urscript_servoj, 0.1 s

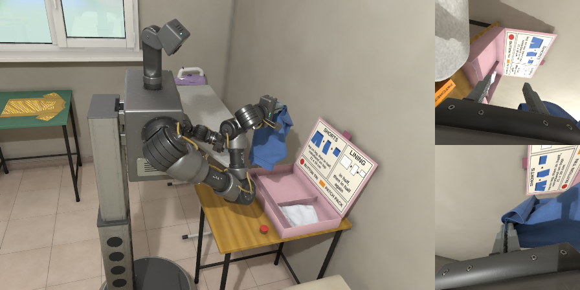R joints 45 -8 -44 134 63 -89 -128, 538 6 541, 82 57 -9, -7 -5 -100, 4. L joints 21 61 -80 120 40 -17 -48, 486 264 183, 88 -41 -21, 19 -9 98, 67. Torso joints 855. Base. Camera 4 -1035 1049, 23 82 -53, 97 -22 9
servoj([0.7850, -0.1393, -0.7690, 2.3382, 1.1015, -1.5517, -2.2351]) # right
rq_move(246) # right
servoj([0.3731, 1.0687, -1.3948, 2.0895, 0.7042, -0.2909, -0.8343]) # left
rq_move(99) # left
set_torso([0.855])
set_base([0.000, 0.000, 0.0000])

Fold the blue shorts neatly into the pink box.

servoj([0.7833, -0.1415, -0.7672, 2.3399, 1.1043, -1.5512, -2.2393]) # right
rq_move(248) # right
servoj([0.3725, 1.0683, -1.3949, 2.0911, 0.7050, -0.2927, -0.8370]) # left
set_base([0.000, 0.000, 0.0002])
